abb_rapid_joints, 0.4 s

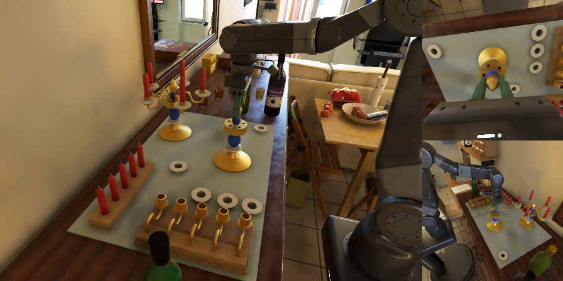R joints 19 25 75 0 80 163, 495 -219 199, 0 0 -100, 4 100 0, 28. Torso joints 513. Base. Camera 408 521 563, 18 -82 -54, -97 -25 4
MoveAbsJ [19.0,24.8,75.3,0.0,79.8,163.3], vmax, fine, tool0;
g_MoveTo 28.3;
Set_torso [513.5];
Set_base [0.0,0.0,0.0];

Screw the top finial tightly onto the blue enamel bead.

MoveAbsJ [19.0,24.8,75.2,0.0,79.9,163.4], vmax, fine, tool0;
g_MoveTo 39.3;
